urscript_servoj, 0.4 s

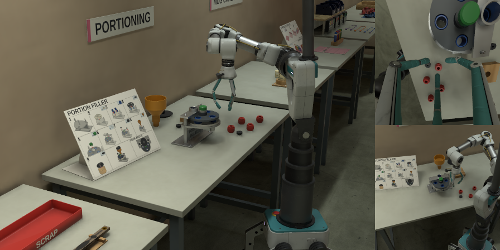R joints 112 37 -93 121 -75 90 -29, 369 -54 151, 1 -1 -100, 38 -92 1, 49, tips 0 -31 199, 27 15 200, -27 15 199. Torso joints 294. Base. Camera 656 2280 900, -4 -94 -34, -100 4 0
servoj([1.9604, 0.6407, -1.6226, 2.1073, -1.3056, 1.5674, -0.5031])
rq_move(183)
set_thumb([0.000, -0.031, 0.199])
set_index([0.027, 0.015, 0.200])
set_middle([-0.027, 0.015, 0.199])
set_torso([0.294])
set_base([0.000, 0.000, 0.0000])

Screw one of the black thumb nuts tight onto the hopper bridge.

servoj([1.8228, 0.6577, -1.7148, 2.3284, -1.5010, 1.4550, -0.5541])
rq_move(184)
set_index([0.026, 0.015, 0.200])
set_torso([0.296])
set_base([0.000, 0.000, -0.0001])
